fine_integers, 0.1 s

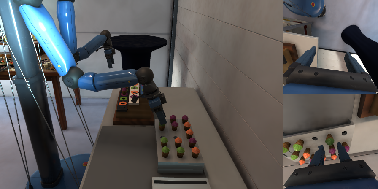R 627 -282 128, 39 1 -92, -1 100 0, 43. L 283 442 148, 15 1 -99, 0 100 1, 94. Base. Camera 540 -1088 638, -1 90 -44, 100 2 1
62747,-28225,12766,-136,27417,81,4272,28274,44208,14756,15,29950,82,9400,0,0,0

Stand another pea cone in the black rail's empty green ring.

62748,-28124,10834,-135,27413,77,4272,28269,44225,14750,14,29950,80,9400,1,8,3
